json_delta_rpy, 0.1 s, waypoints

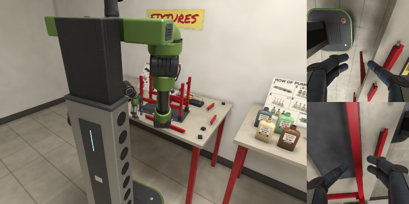R 525 -17 870, -8 21 -97, -100 1 8, 38, tips 0 -28 145, 12 27 147, -12 27 147. L 309 52 835, -1 -16 -99, 100 -7 0, 40, tips 0 29 146, 12 -28 146, -12 -28 146. Base. Camera -633 -518 1477, 81 39 -44, 44 -90 1

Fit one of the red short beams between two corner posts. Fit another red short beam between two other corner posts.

{"right": {"position": {"x": 14.6, "y": -20.8, "z": 79.1}, "rotation": {"roll": -1.9, "pitch": -1.4, "yaw": -8.1}, "grip": 0.32, "thumb": {"thumb_x": 0.0, "thumb_y": -0.9, "thumb_z": -0.1}, "index": {"index_x": 0.0, "index_y": 1.3, "index_z": -0.1}, "middle": {"middle_x": 0.0, "middle_y": 0.5, "middle_z": -0.1}}, "left": {"position": {"x": 8.1, "y": -5.9, "z": 6.6}, "rotation": {"roll": 0.7, "pitch": -0.3, "yaw": 0.2}, "thumb": {"thumb_x": 0.0, "thumb_y": 0.1, "thumb_z": 0.0}, "index": {"index_x": 0.0, "index_y": 0.5, "index_z": -0.1}, "middle": {"middle_x": 0.0, "middle_y": 0.5, "middle_z": -0.1}}, "base": {"forward": 0.1, "left": -0.1, "turn_left": 0.0}}
